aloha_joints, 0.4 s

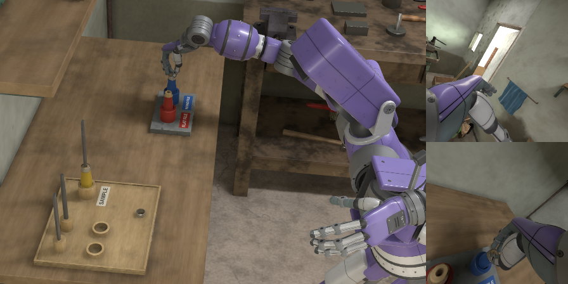R joints 89 69 -48 69 -130 73 -136, 554 -598 137, 1 0 -100, 67 -74 1, 10, tips 15 35 123, 24 59 125, 6 61 124, -10 40 62. L joints 123 147 -36 141 111 -56 94, 248 381 456, 84 -39 -38, -44 -89 -7, 96, tips 15 12 123, 21 -106 124, 4 -106 125, -13 -107 122. Torso joints 422. Base. Camera 523 1239 1291, -5 -79 -61, -100 2 6
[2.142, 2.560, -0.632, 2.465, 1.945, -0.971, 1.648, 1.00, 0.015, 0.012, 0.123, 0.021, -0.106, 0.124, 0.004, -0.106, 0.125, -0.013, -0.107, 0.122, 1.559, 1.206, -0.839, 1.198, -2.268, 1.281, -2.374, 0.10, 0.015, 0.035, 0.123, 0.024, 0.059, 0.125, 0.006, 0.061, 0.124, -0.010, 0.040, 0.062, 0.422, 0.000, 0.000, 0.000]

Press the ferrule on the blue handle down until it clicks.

[2.128, 2.556, -0.620, 2.470, 1.940, -0.966, 1.664, 1.00, 0.015, 0.012, 0.123, 0.021, -0.106, 0.124, 0.004, -0.106, 0.125, -0.013, -0.107, 0.122, 1.531, 1.196, -0.849, 1.172, -2.267, 1.244, -2.371, 0.00, 0.016, 0.042, 0.121, 0.023, 0.054, 0.123, 0.006, 0.058, 0.123, -0.010, 0.041, 0.061, 0.421, 0.000, 0.000, 0.000]
